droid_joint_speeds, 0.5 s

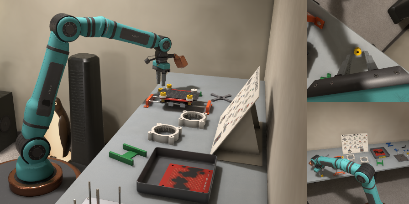R joints -18 15 93 0 72 -1, 762 230 49, 0 -1 -100, -33 95 -1, 39. Base. Camera 226 -1702 687, 23 91 -35, 97 -24 2

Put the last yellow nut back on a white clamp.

[0.00, 0.01, 0.02, 0.00, -0.02, 0.03, 0.64, 0.000, 0.000, 0.000]
